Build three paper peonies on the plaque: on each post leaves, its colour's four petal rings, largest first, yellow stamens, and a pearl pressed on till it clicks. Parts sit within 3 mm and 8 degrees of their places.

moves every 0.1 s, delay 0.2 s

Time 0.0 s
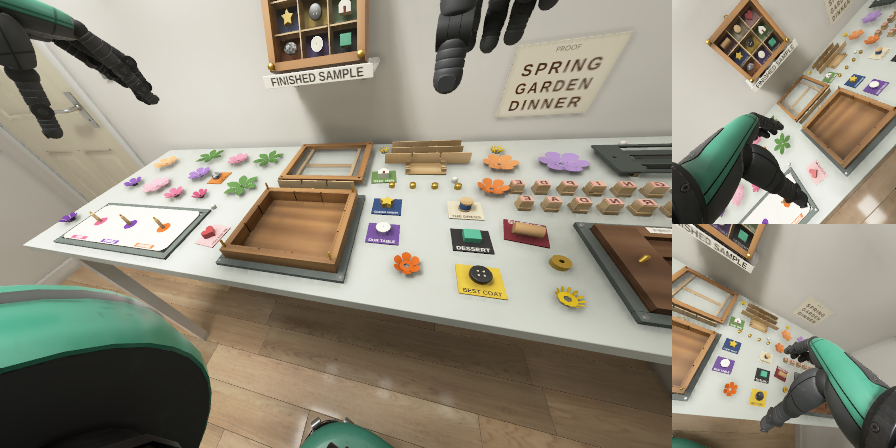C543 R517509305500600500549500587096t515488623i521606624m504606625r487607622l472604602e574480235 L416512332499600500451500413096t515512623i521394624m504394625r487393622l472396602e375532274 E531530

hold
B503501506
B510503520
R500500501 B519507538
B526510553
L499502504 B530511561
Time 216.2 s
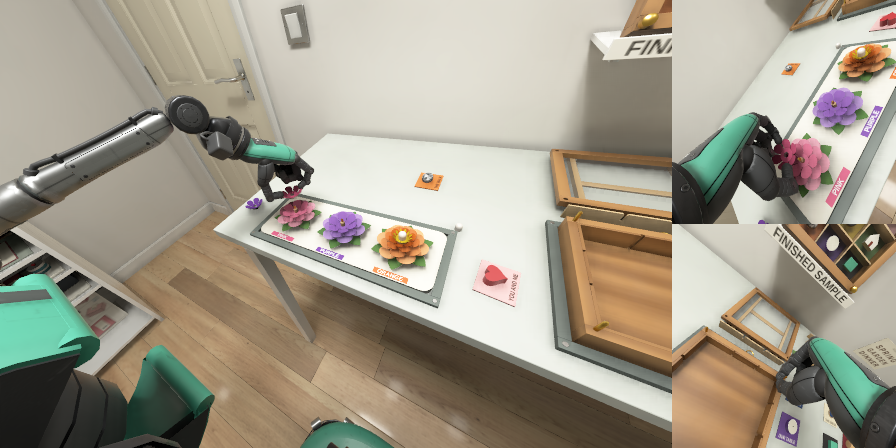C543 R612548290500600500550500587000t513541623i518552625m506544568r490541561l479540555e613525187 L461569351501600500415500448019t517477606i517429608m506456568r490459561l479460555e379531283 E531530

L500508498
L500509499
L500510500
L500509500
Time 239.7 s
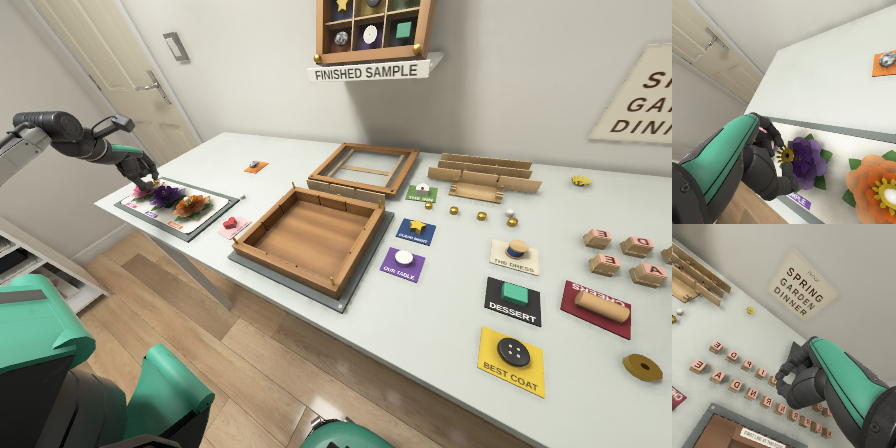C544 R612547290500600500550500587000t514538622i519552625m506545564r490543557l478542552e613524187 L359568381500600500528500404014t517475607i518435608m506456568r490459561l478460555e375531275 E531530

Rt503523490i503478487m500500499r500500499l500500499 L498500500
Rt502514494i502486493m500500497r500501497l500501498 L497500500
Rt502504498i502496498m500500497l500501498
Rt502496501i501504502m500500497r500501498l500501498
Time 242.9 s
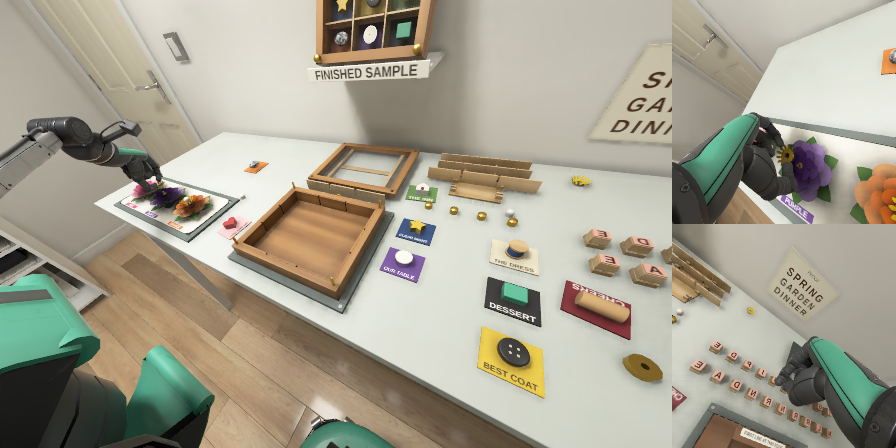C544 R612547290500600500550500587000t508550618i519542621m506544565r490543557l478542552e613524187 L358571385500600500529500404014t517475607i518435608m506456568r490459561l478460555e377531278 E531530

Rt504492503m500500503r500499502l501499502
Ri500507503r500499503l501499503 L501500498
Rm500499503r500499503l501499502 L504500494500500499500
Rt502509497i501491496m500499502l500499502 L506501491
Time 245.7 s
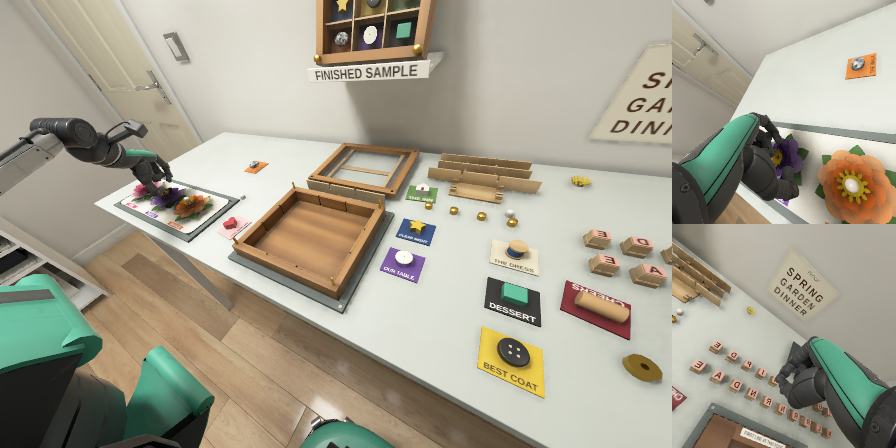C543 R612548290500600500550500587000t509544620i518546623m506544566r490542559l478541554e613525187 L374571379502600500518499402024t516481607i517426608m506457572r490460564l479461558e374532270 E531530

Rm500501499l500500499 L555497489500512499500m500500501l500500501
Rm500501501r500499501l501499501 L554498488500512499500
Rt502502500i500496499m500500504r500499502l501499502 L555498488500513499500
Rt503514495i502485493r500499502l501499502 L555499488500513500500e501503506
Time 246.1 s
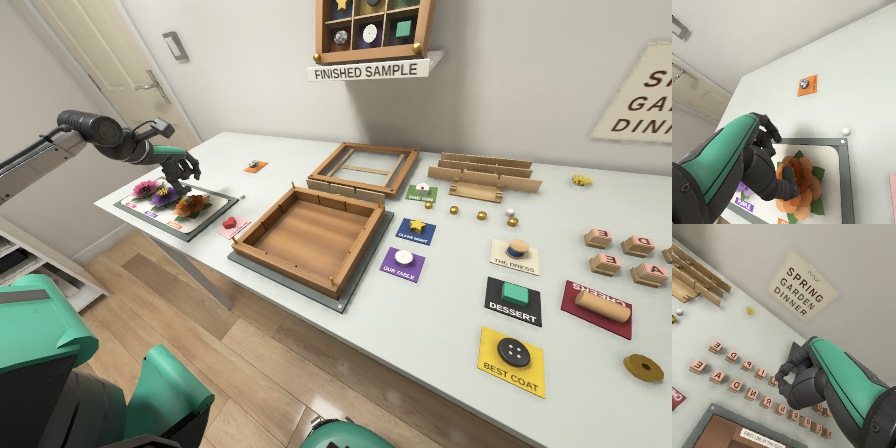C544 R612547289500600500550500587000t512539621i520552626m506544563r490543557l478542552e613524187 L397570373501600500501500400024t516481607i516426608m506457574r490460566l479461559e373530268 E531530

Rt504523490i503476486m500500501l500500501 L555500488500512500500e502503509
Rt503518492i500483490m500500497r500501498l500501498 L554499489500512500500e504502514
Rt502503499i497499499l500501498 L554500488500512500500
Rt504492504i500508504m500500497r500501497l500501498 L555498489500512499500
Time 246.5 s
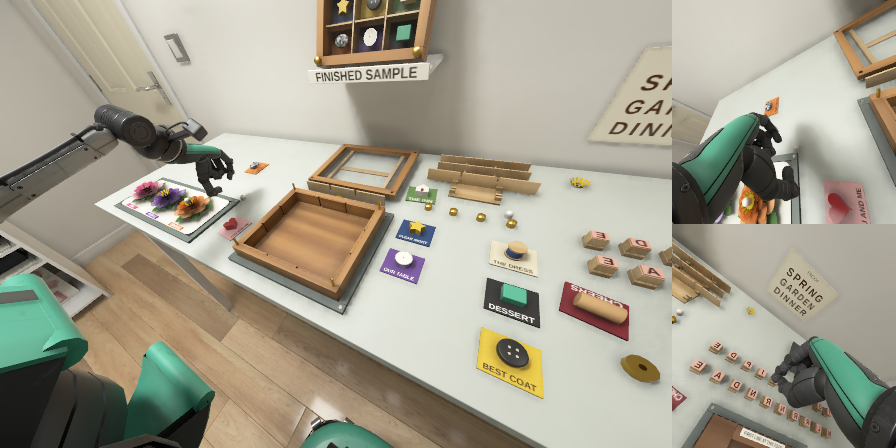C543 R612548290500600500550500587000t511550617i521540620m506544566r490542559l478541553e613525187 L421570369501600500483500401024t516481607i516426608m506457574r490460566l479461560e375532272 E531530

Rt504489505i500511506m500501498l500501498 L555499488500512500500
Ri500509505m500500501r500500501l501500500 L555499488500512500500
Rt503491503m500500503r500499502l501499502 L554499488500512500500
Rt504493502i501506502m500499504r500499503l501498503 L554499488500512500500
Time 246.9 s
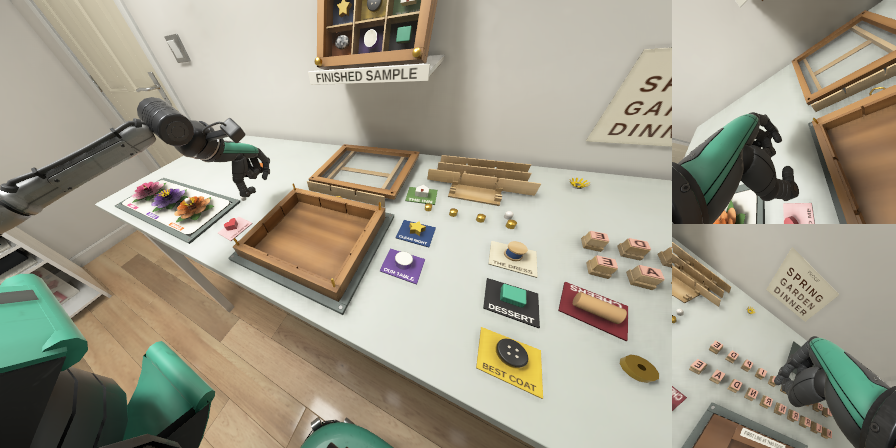C543 R612548290500600500550500587000t509547619i519545623m506545563r490543556l478542551e613525187 L445570364501600500465500406024t516481607i516426608m506457574r490460566l479461560e378531281 E531530

Rt503497501i501502501r500499503l500499503 L554499488500512499500
Rt502505499i502495499m500500502 L555500488500512499500
Rt502515494i501485493m500500501 L555500489500512500500
Rt504524489i504477487m500500499r500501499l500500499 L554499489500512500500
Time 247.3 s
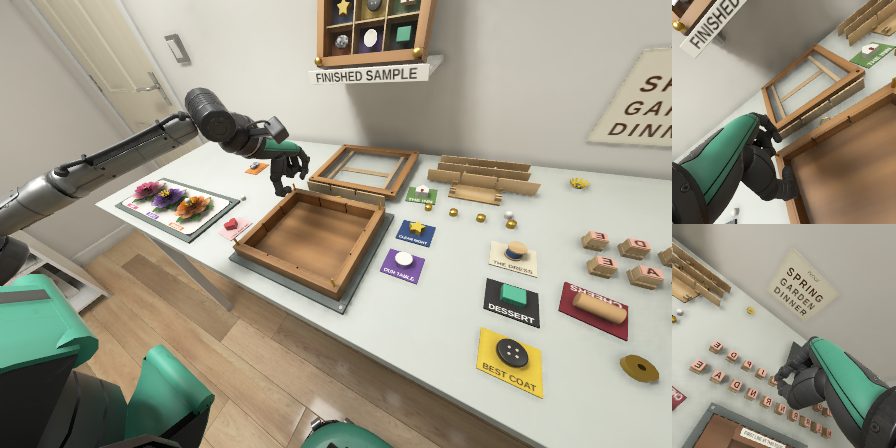C543 R612548290500600500550500587000t512540621i520549625m506544567r490541559l478540554e613525187 L468570359501600500449500414024t516481607i516426608m506457574r490460566l479461560e385532294 E531530

Rt503515494i503485493m500500497r500501497l501501498 L554499488500512500500
Rt505504499i504500500 L554500488501512500500e532498529
Rt503491504i501514506m500500497r499501497l500501498 L555500488501512499500
Rt503492504m500501499 L555499488500512499500
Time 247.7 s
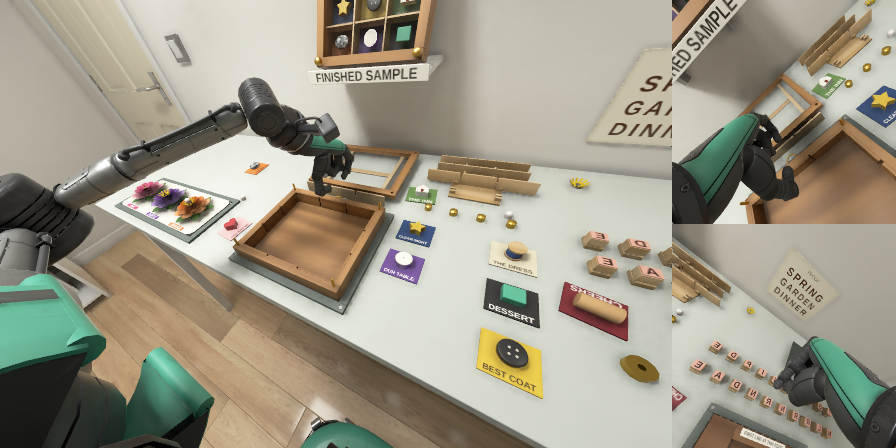C543 R612548290500600500550500587000t509550618i519536619m506544565r490542558l479541553e613525187 L492570354500600499435500424024t516481607i516426608m506457574r490460566l479461560e398532307 E531530

Ri501510504m500500501r500500501l500500501 L554500488500512500500
Rm500500503r500499502l501499502 L554500489500512500500e541499521
Rm500499503r500499503 L554501488501512499500e543498518
Rm500500503r500499502l500499502 L554504488501512499500e544500515
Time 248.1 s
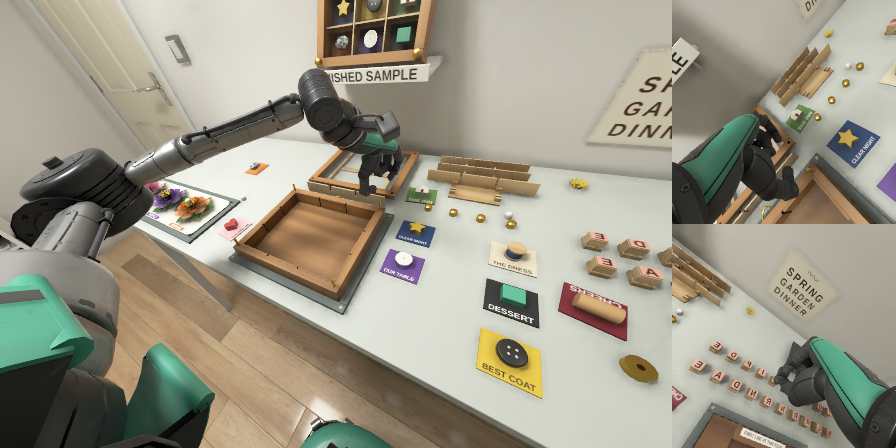C543 R612548290500600500550500587000t509545620i521545623m506544564r490543557l478541552e613525187 L515570349500600499422500437024t516481607i516426608m506457574r490460566l479461560e415532318 E531530

L554507488500512500500
Rm500500501l500500501 L554510488500512500500
Rr500500501 L553511489500511499500
L552511489501511499500
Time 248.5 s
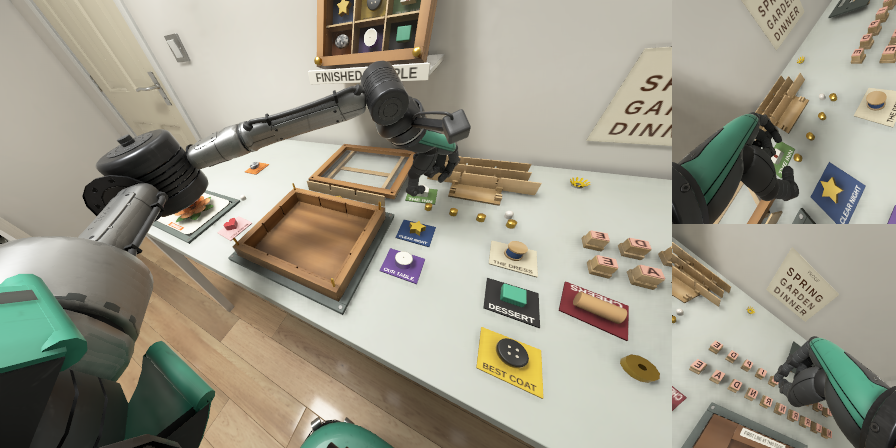C543 R612548290500600500550500587000t510543621i521548625m506544568r490541560l478540554e613525187 L539572344500600499412499452024t516481607i516426608m506457574r490460566l479461560e436533323 E531530

L552510489501511499500e548503498
Rt502504499i501495499m500500501 L545509490500510499500e542502496
Rt503514495i501484493m500499500 L532506493500507499500
Rt504523489i504477487m500500498r500500498l501500499 L519505497501504500500
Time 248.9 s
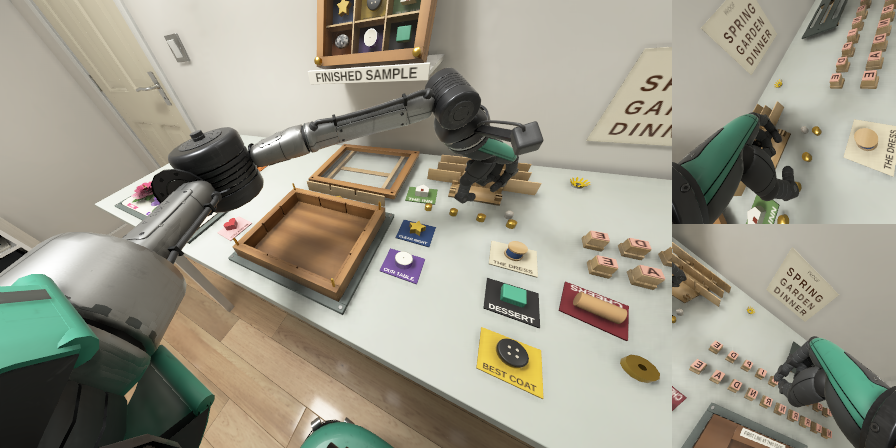C543 R612548290500600500550500587000t510542622i521549625m506544568r490541561l478540555e613525187 L561577340500600500405500467024t516481607i516426608m506457574r490460566l479461560e456535323 E531530

Rt504514494i504485493m500500497r500501497l501501498 L509501499501502499500
Rt505502499i504500500m500500497 L503500500
Rt503490504i502513506m500500497r500501497l500501498
Rt503492504m500501498 L500500500500500500500
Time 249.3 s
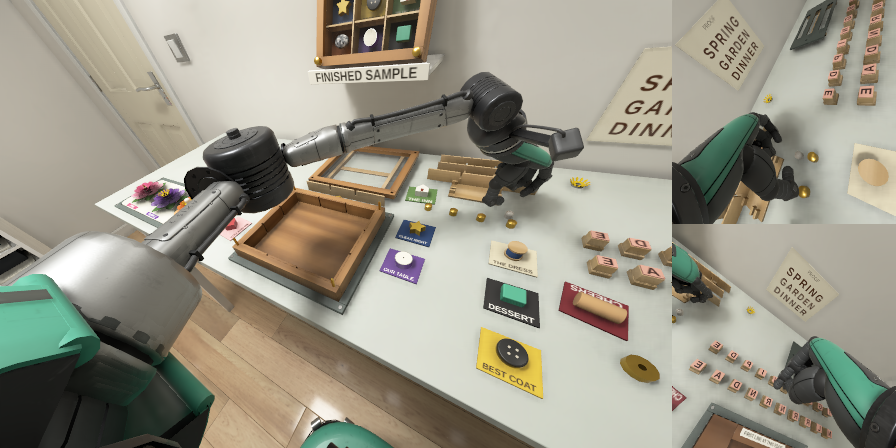C543 R612548290500600500550500587000t508551618i519536619m506544566r490542558l479541553e613525187 L569579338500600500404500473024t516481607i516426608m506457574r490460566l479461560e461535322 E531530

Rm500501500r500500501l500499500
Rm500500502r500499502l500499502
Rm500499503r500499503
hold
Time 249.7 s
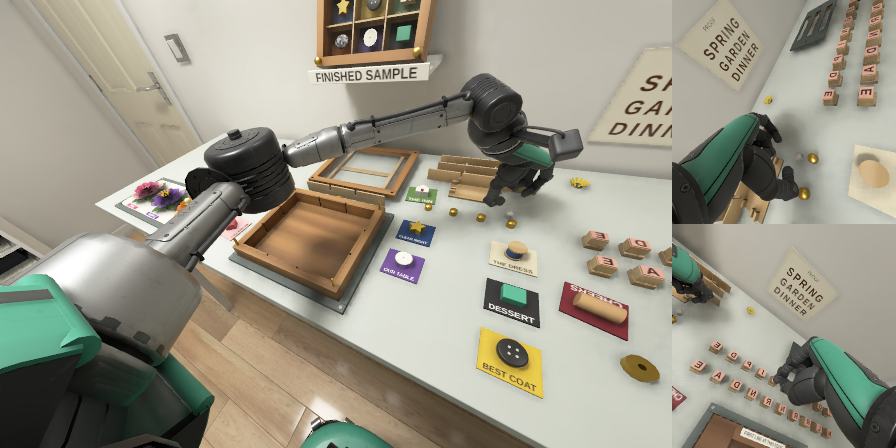C543 R612548290500600500550500587000t509545621i521546624m506545564r490542557l478541552e613525187 L569579338500600500404500473024t516481607i516426608m506457574r490460566l479461560e461535322 E531530

Rm500500502l501500501
hold
L500501499t501496500i501505500
L501505497
L501510495i501505500
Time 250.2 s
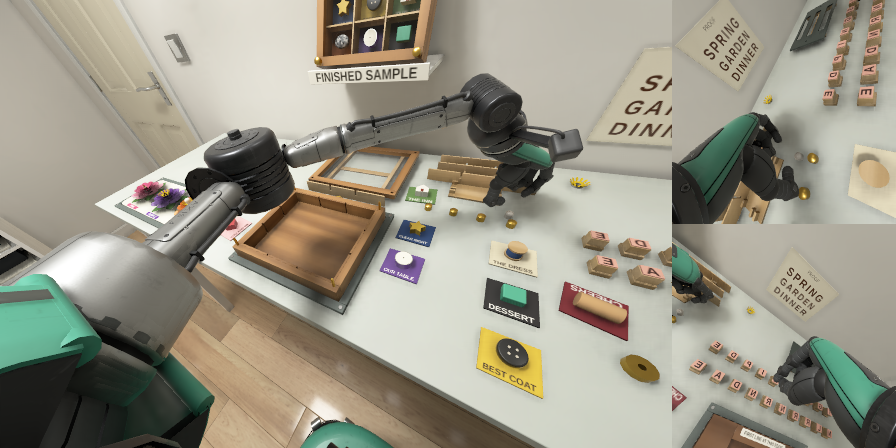C543 R612548290500600500550500587000t510544622i521547624m506544568r490542560l479541554e613525187 L569579338500600500404500473023t516480607i517427608m506457574r490460566l479461560e461536322 E531530

L501514496t500497500i500505500
Rr500500501 L500513498t500497500
L500510499
Rt502499501 L500507500t500497500
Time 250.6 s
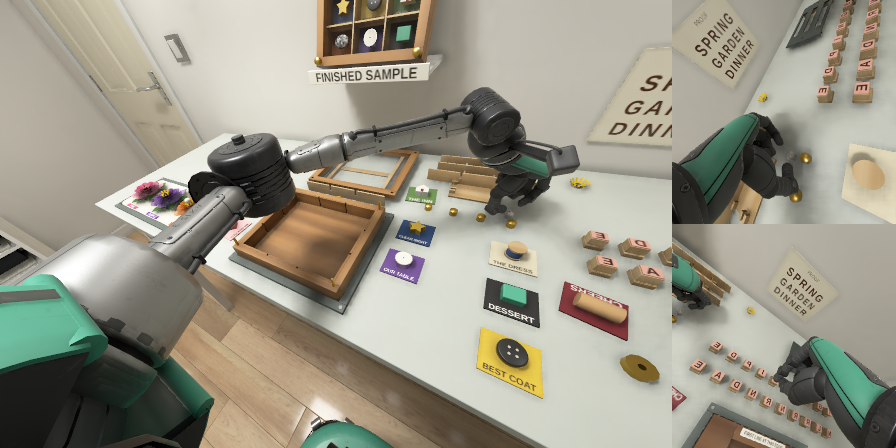C543 R612548290500600500550500587000t510544622i521547624m506544568r490542560l479541554e613525187 L569584337500600500404500473015t517475607i517433608m506457574r490460566l479461560e461538322 E531530

Lt500501499i500502499
Lt500500499i500503499m500500498r500500498l500500498
Lt501500500i500501500m500500501r499500500l501500500
Lt500498499i500502499m500500499r500500499l500500499
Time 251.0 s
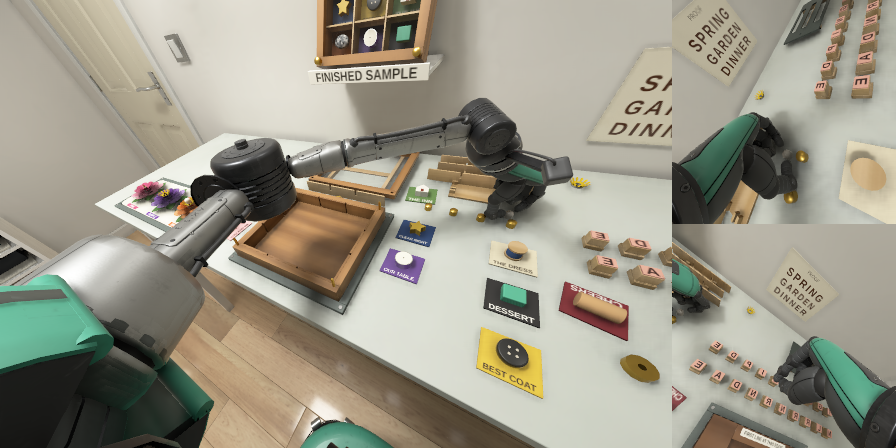C543 R612548290500600500550500587000t510544622i521547624m506544568r490542561l479541555e613525187 L569586337500600500404500473013t517474606i518435607m506457574r490460566l479461559e461539322 E531530

Lt501496500i501504500m500500501r500500501l500500501
Lt500495500
Ri499500500 Li500504501
Lt500497500i500504500
Lt500497500i500505500
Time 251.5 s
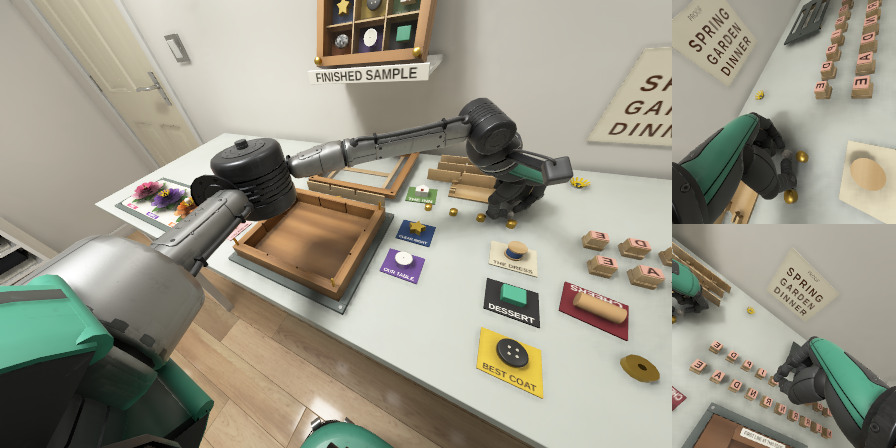C543 R612548290500600500550500587000t510544622i521548624m506544568r490542561l479541555e613525187 L569586337500600500404500473006t517469606i518440608m506457574r490460566l479461560e461539322 E531530

Lt500497500i500505500
Lt500497500i500505500
Lt500501500i500501500
Lt501498498i501503498m500500499r500500499l500500499
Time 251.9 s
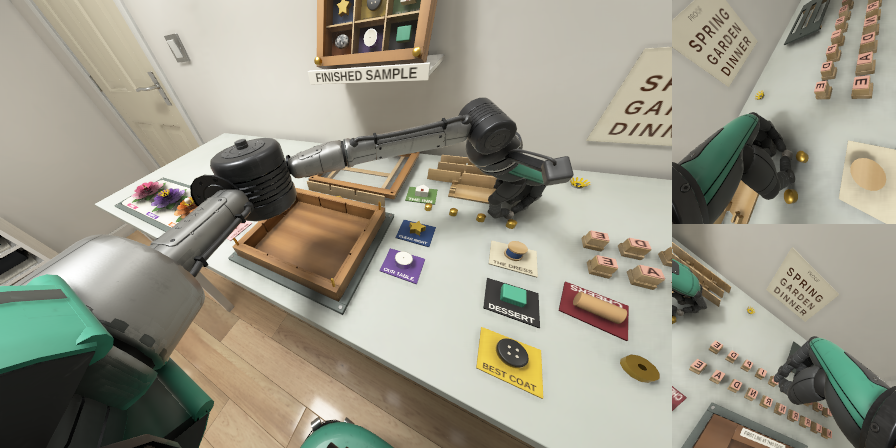C543 R612548290500600500550500587000t510544622i521548624m506544568r490542561l479541555e613525187 L569586337500600500404500473001t517467607i518444609m506457574r490460566l479461560e461539322 E531530

Ri501500500 Lt501497498i501503497m500500497r500500497l501500497
L496494500t501495498i501504498
L490484501500499500500t500496498m500500497r500500497
L478479505500497500500m500500497r500500497l500500498
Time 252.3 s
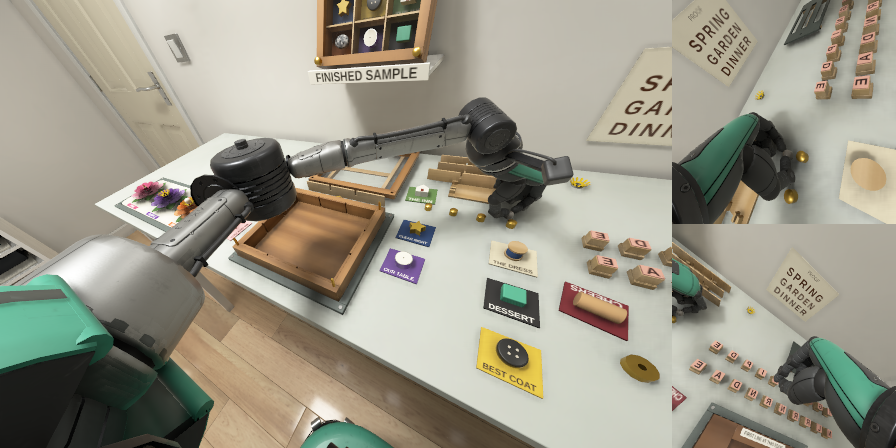C543 R612548290500600500550500587000t510544622i521547624m506544568r490542561l479541555e613525187 L569585337500600500404500473001t518466606i519444608m506457571r490460563l479461557e461539322 E531530

L461481509500494500500i501505497m500500497l500500498e463489506
L449484512500493500500m500500497r500500497l500500498e452489505
L445486512500492500500m500500497l501499498
L445486512499492501500
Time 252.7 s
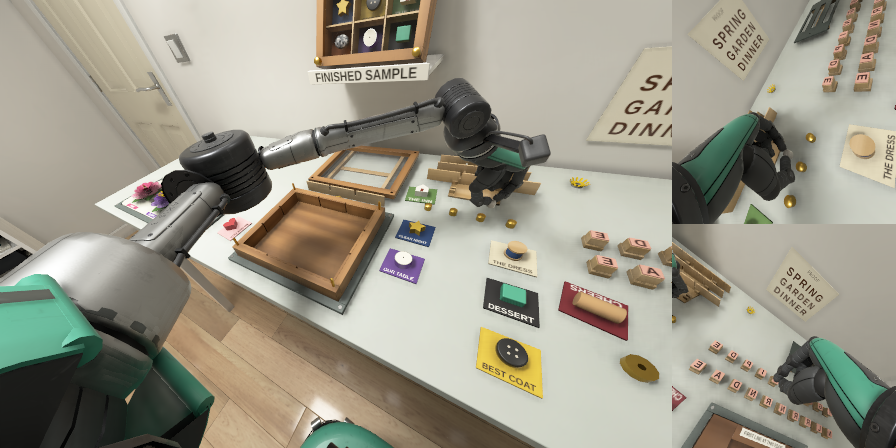C543 R612548290500600500550500587000t510544622i522547624m506544568r490542561l479541555e613525187 L554577340500600500406501466001t518466606i519444609m506457568r490460560l479461555e446534324 E531530

Ri499500500 L445487512499492501500m500499498r500499498l500499498
L445488512500492501500
L445488512500492501500e454494487
L445489512499492500500r499498499l500499499e454494483
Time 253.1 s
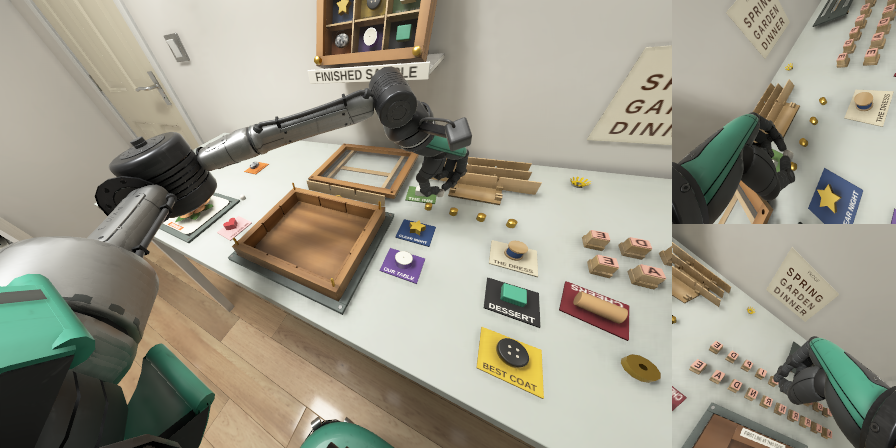C543 R612548290500600500550500587000t510544622i521548625m506544568r490542561l479541555e613525187 L534572344500600500410501456001t518466606i519444609m506456565r490459558l479460553e430533323 E531530

L444491513499492500500e455497480
L444495513500492501500e459499478
L444498512500493501500e461499475
L445498513500492500500
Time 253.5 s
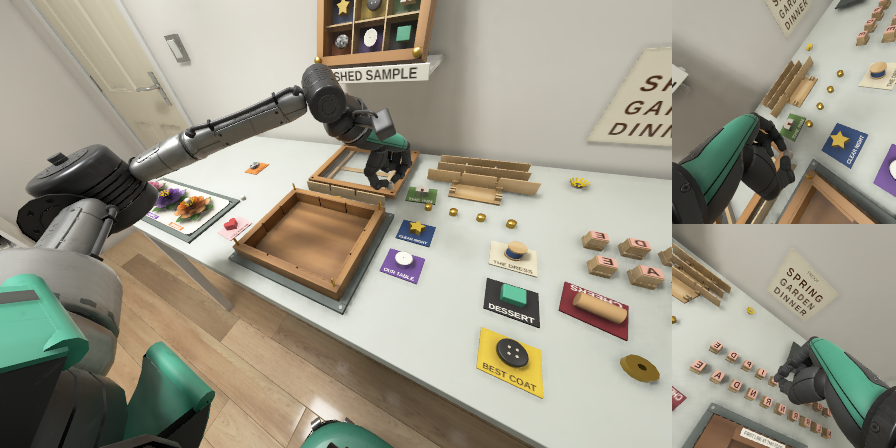C543 R612548290500600500550500587000t510544622i521548625m506544568r490542561l479541555e613524187 L510568350501600500416501446001t518466606i519444609m506456565r490458557l478459552e410532315 E531530

L444499513499492500500
L444500512499492501500
L444500512500492501500
L445500513500492500500
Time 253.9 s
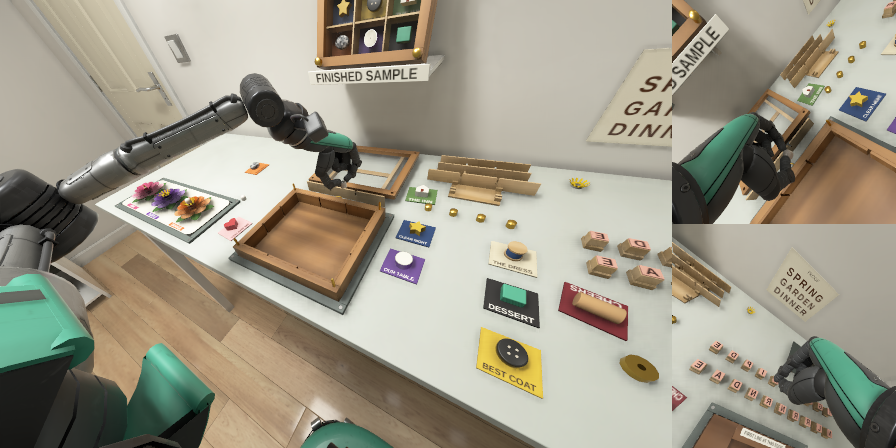C543 R612548290500600500550500587000t510544622i521548625m506544568r490542561l479541555e613525187 L483568356500600500424500435001t518466606i519444609m506456565r490458557l478459552e391532300 E531530

L445500513500492500500
Ri501500500 L445500512500492501500
L444499512500492501500
L444499513500492500500e487502475
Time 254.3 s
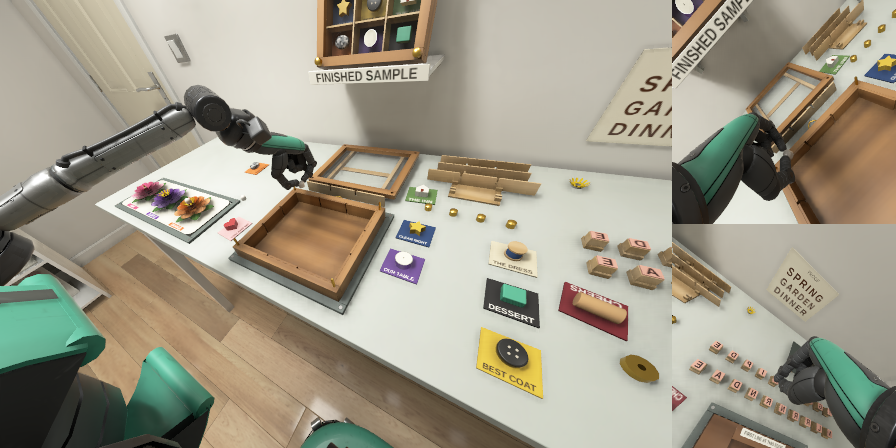C543 R612548290500600500550500587000t510544622i521548625m506544568r490542561l479541555e613525187 L460568361500600500432500426001t518466606i519444609m506456565r490458557l478459552e381531287 E531530

L445500513500492500500e490502478
L445500513500492500500e492502481
L444500513500492500500e493500482
L444500512500492500500e495501486
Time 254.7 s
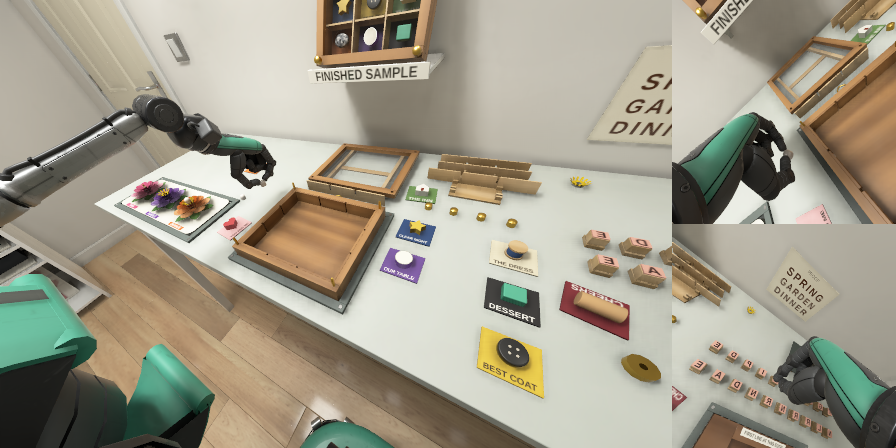C543 R612548290500600500550500587000t510544622i522548625m506544568r490542561l479541555e613525187 L435568366500600500442500419001t518466606i519444609m506456565r490458557l478459552e376531277 E531530

Ri499500500 L445500512500492501500
L445500513500492501500
L445500513500491500500
L444500512500491500500
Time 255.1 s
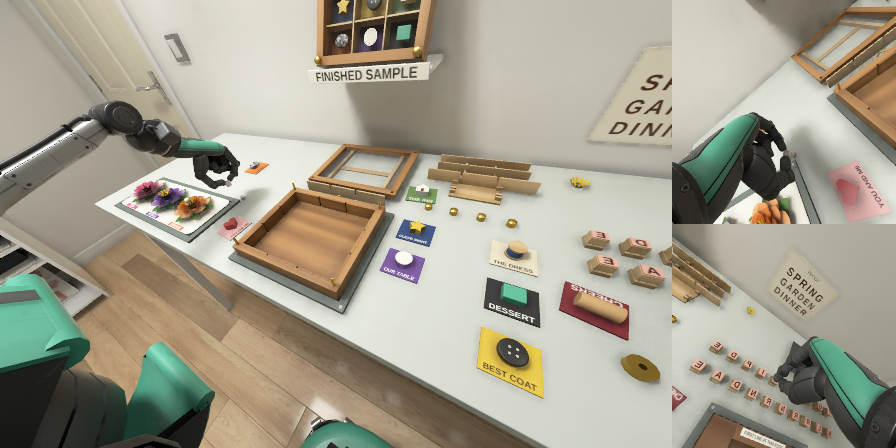C543 R612548290500600500550500587000t510544622i521548625m506544568r490542561l479541555e613525187 L415568371500600500450500413001t518466606i519444609m506456565r490458557l478459552e375531272 E531530

L444500512500492500500
L445500513500492501500
L445500513500492501500e503503510
L445500513500492500500e505504514
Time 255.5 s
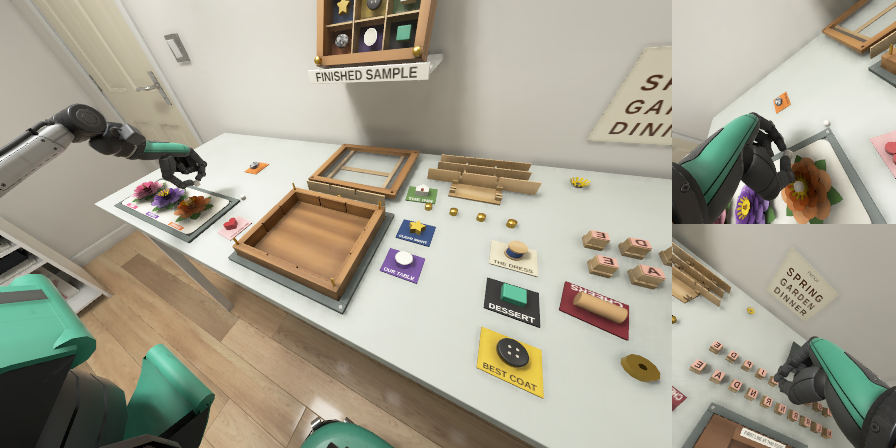C543 R612548290500600500550500587000t510544622i521548625m506544568r490542561l479541555e613525187 L388568377500600500463500407001t518466606i519444609m506456565r490458557l478459552e375531273 E531530

L446500512501492500500
L453501511500493501500
L466500509500495501500
L479500505500497501500
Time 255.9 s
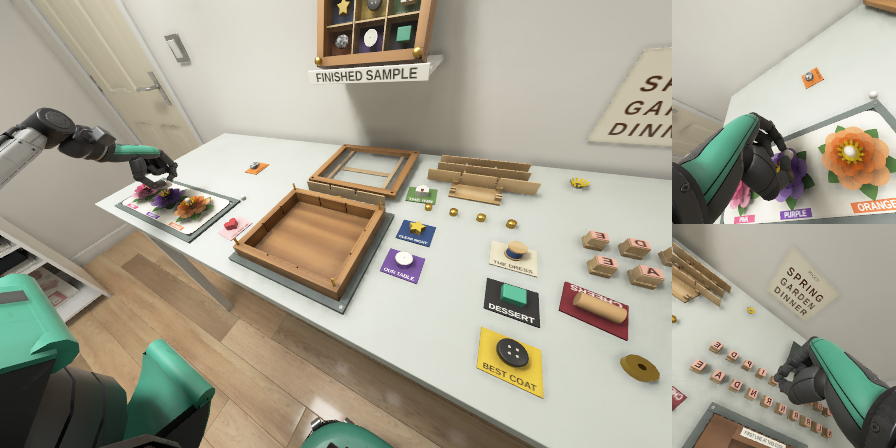C543 R612548290500600500550500587000t510544622i521548625m506544568r490542561l479541555e613525187 L367569382501600500472500404001t518466606i519444609m506456565r490458557l478459552e376532277 E531530

L490499503501498501500
L496499501
hold
Lt501497499i501506496m500500499
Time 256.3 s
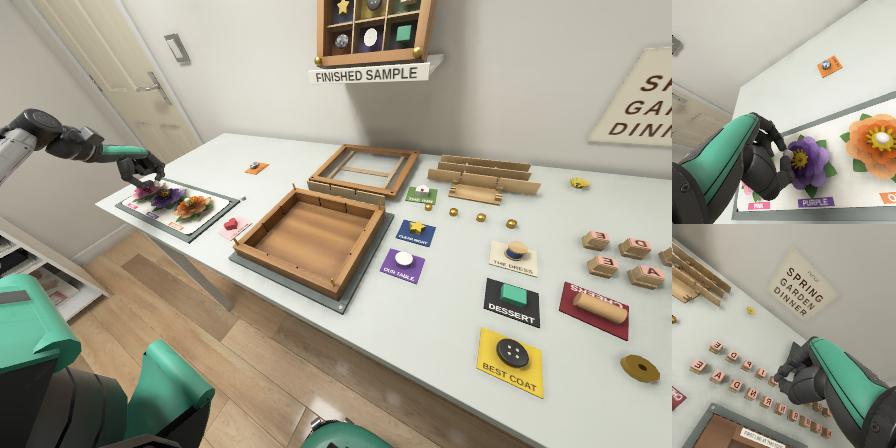C543 R612548290500600500550500587000t510544622i521548625m506544568r490542561l479541555e613525187 L359569384500600500477500403001t518466606i519444609m506456565r490458557l478459552e379531283 E531530

hold
hold
hold
hold
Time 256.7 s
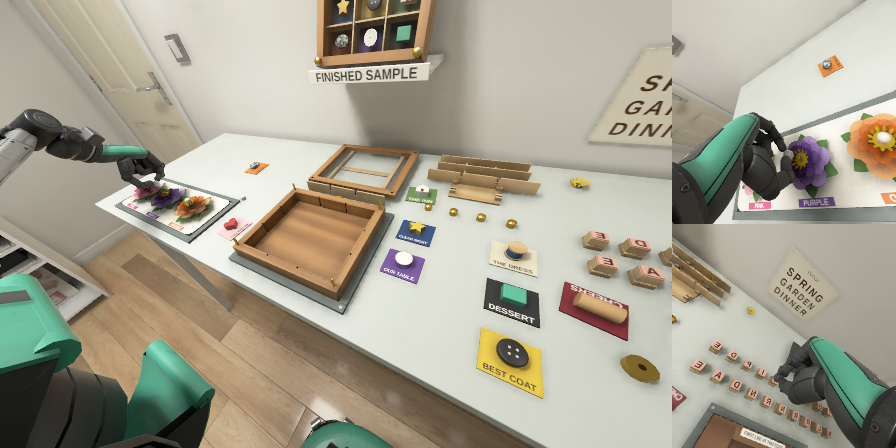C543 R612548290500600500550500587000t510544622i521548625m506544568r490542561l479541555e613525187 L359569384500600500477500403002t518467607i519444608m506456564r490458557l478459552e379531283 E531530

hold
L501502499499500500500
L502504497
L502506497499500500500
L501507497499500500500
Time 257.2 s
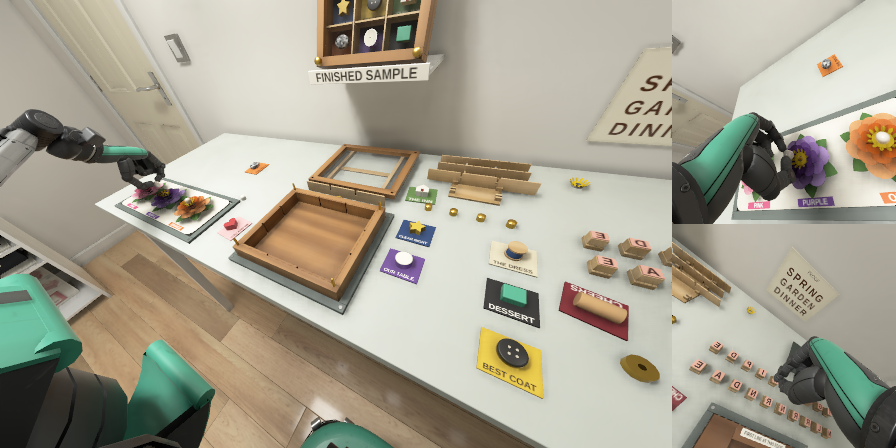C543 R612548290500600500550500587000t510544622i521548625m506544568r490542561l479541555e613525187 L359570383500600499477499403002t518467607i519444608m506456564r490458557l478459552e378532282 E531530

L501508499499500500500
L501509499
L501509500
L500508500
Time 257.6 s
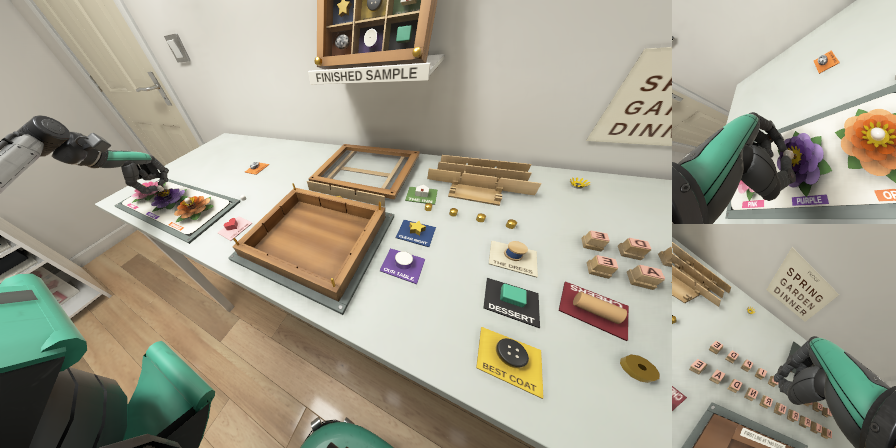C543 R612548290500600500550500587000t510544622i521548625m506544568r490542561l479541555e613525187 L360573382500600498477498403002t518467607i519444608m506456564r490458557l478459552e378532281 E531530

L500505500
Ri501500500
hold
hold
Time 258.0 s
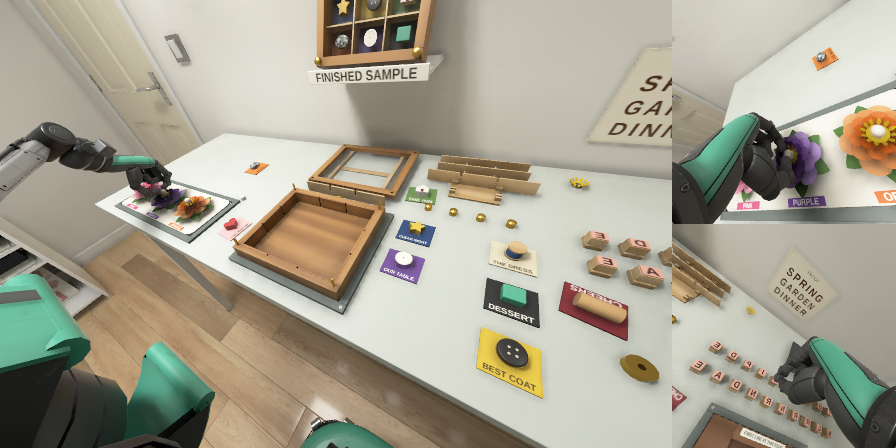C543 R612548290500600500550500587000t510544622i522548625m506544568r490542561l479541555e613525187 L360575382500600498477498403001t518467607i519444607m506456564r490458557l478459552e378532281 E531530

Lt500498499i500502499
Ri499500500 L500500500t500500501i500501500
Lt500501500i500499500
L500499500t500502500i500498500
L500497500t500503500i500497500
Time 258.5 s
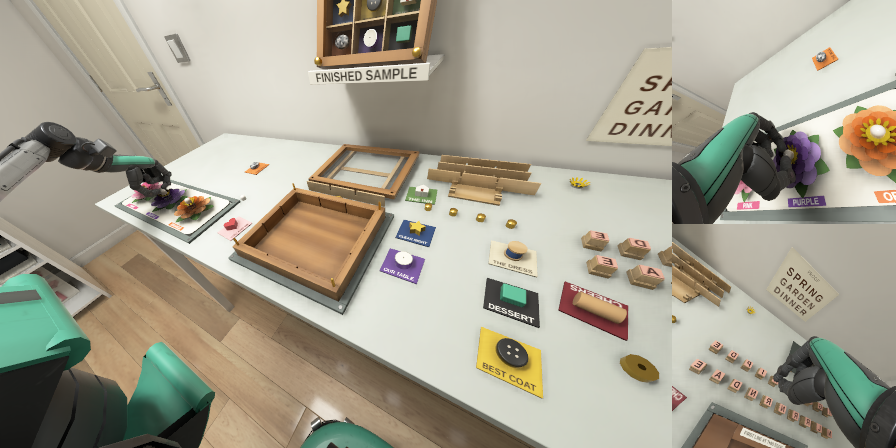C543 R612548290500600500550500587000t510544622i521548625m506544568r490542561l479541555e613525187 L360575382500600498477498403001t518467607i519444608m506456564r490458557l478459552e378532281 E531530

L499494499i500495500m500500502r500501501l500501501
L500495499501500500500t499500500i499496500m500501505r500502503l501502503
L500497499m500501507r500503504l501502503
L500498499501500500500m500500506r500501506l501501505
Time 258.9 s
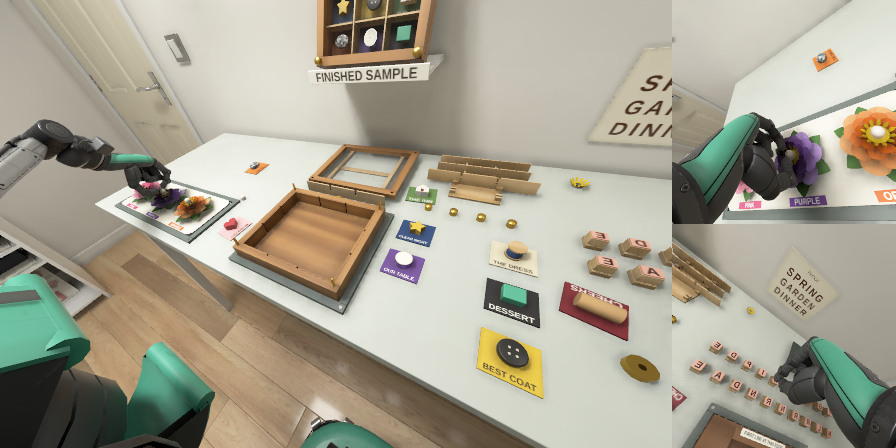C543 R612548290500600500550500587000t510544622i521548625m506544568r490542561l479541555e613525187 L360574382500600499477498403006t518469607i519440607m506456566r490459558l478460553e378532281 E531530

Lt500499499m500500505
Lm500500502r500499503l500500503
Lm500500502r500500502l500500502
Lr500500502
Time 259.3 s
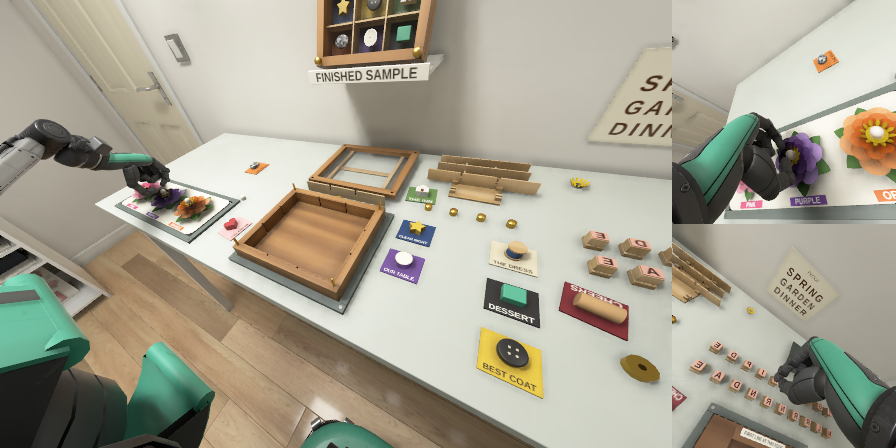C543 R612548290500600500550500587000t510544622i521548625m506544568r490542561l479541555e613525187 L360573382500600499477499403005t517468606i518439607m506457573r490460565l479461559e377532280 E531530

hold
Lt500497500i500502500
L500499500t500495500i500504500
L500499500501500499500i500505500
L500500500i500505500
L500502499i501505500
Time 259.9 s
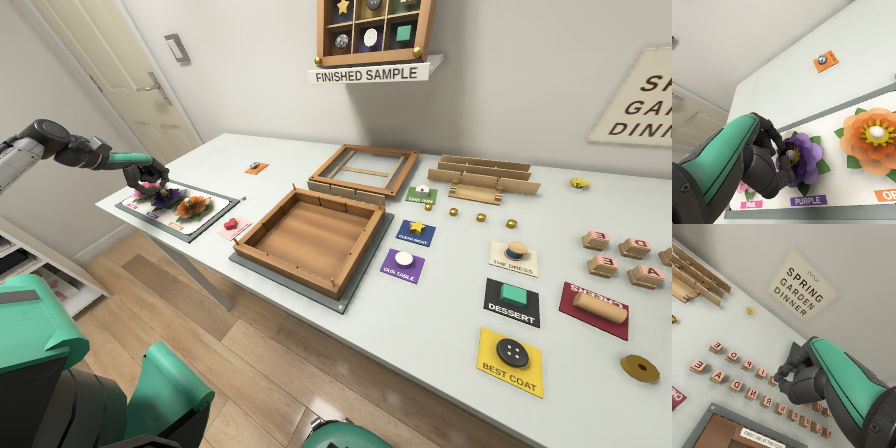C543 R612548290500600500550500587000t510544622i521548625m506544568r490542561l479541555e613525187 L360573382500600500477500403000t517464606i518442608m506457574r490460566l479461559e377532280 E531530

L500505500t500499500i501505500
L500508500t500498500i501505500
L500509500t500498500i499500500
L500513499t500497500
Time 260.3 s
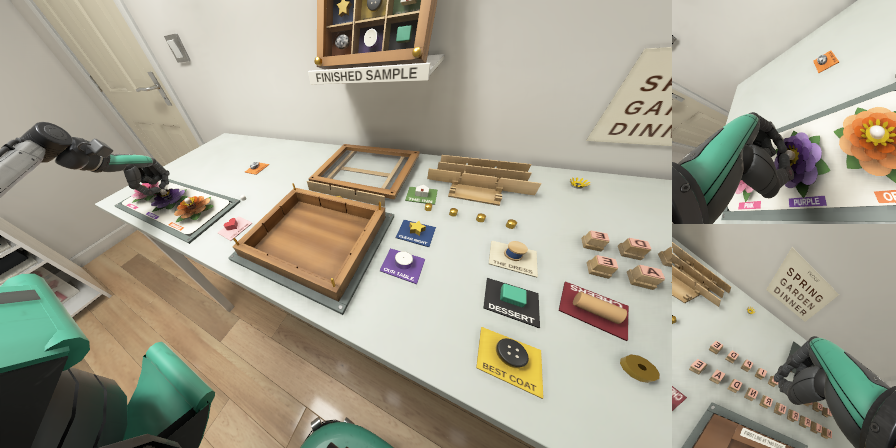C543 R612548290500600500550500587000t510544622i521548625m506544568r490542561l479541555e613525187 L360574382501600501477501403000t517463606i519447607m506457574r490460566l479461559e377532280 E531530

L499515500t500497501
L499517501i500499501
Li500499502
L499514500498500501500i500499501
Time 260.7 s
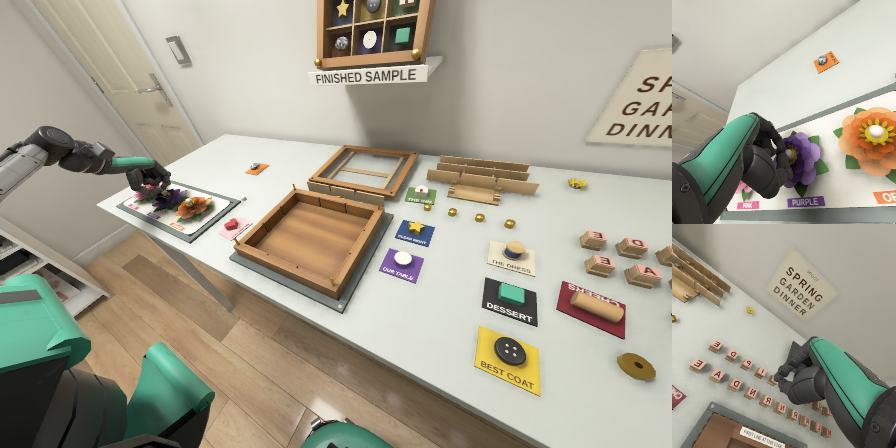C543 R612549290500600500550500587000t510544622i521548625m506544568r490542561l479541555e612525188 L360575383501600502477502403000t517461604i519444606m507456574r490460566l479461559e377532281 E531530

L499509501i499498502
L499504501
L499498501i499498502
L499493501t501499502
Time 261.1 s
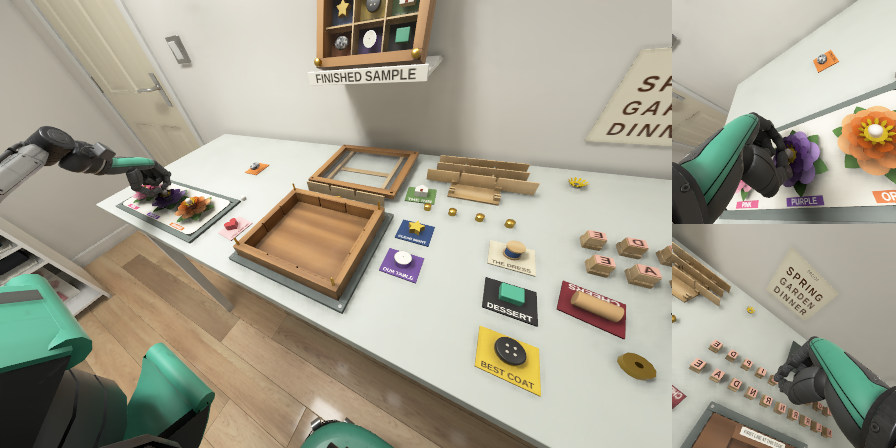C543 R612548290500600500550500587000t510544622i521548625m506544568r490542561l479541555e613525187 L360575382501600501477501403000t517460604i519443607m507457574r490460566l479461559e377532280 E531530

L500492501t500497501
L501494500t501498498i501504498
Lt501493495i502510495m500500497r500500498l500500498
Lt500499500i501504500m499500500r500500501l500500501
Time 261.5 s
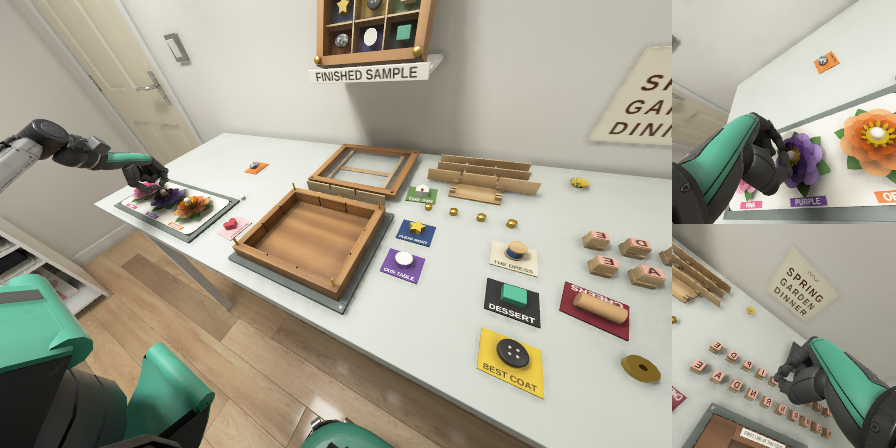C543 R612548290500600500550500587000t510544622i521548625m506544568r490542561l479541555e613525187 L360572382500600500477500403000t518458606i518442608m507457574r490460566l479461559e377531280 E531530

Li500503502m500500501r500500501
Li500503502m500500502r500500501
Lt500500499i500501500l501500500
Rt501494502i500507502m500500501 Lt500497498i500503498m500500498r500500498l501500498
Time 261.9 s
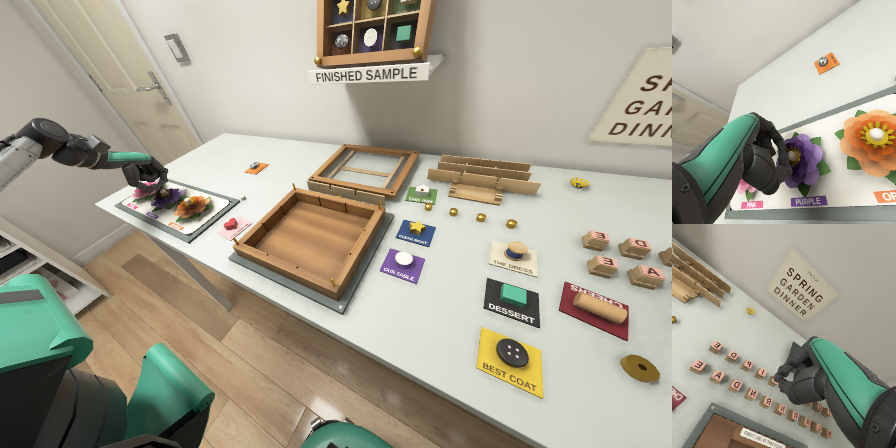C543 R612548290500600500550500587000t510544622i521548625m506544568r490542561l479541555e613525187 L360572382500600500477500403000t518458607i519446609m506457574r490460566l478461560e377531280 E531530

Rt499480504i500524504m500500502l500500501 Lm500500497r500500497l501500497
Rt500459504i499545503m500500504r500500502 Lm500500497r500500497
Rt502456500i498544499m500500505r500498503l501498503 L500499500m500500497r500500497l500500498
Rt504465497i498534495m500500505r500499505l500499504 Lm500500497r500499498l500499498
Rt503479496i497517495r500499503l500499503 Lr500499498
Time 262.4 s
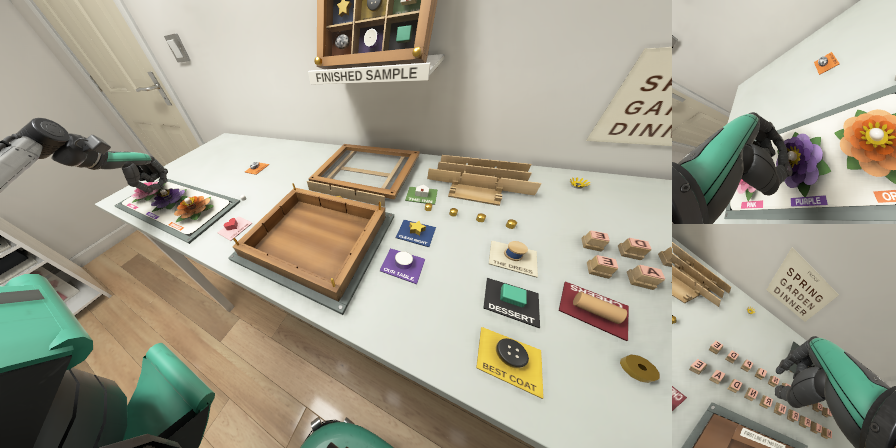C543 R612548290500600500550500587032t510516627i521582629m506544571r490541562l479540555e613525187 L360572382500600500477500403000t517458606i519446608m506457571r490460563l479461557e377531280 E531530

Rm500500501r500500502
Rt501496499i498503499l500500501
hold
R500500502t501502501i499497501 L500498499
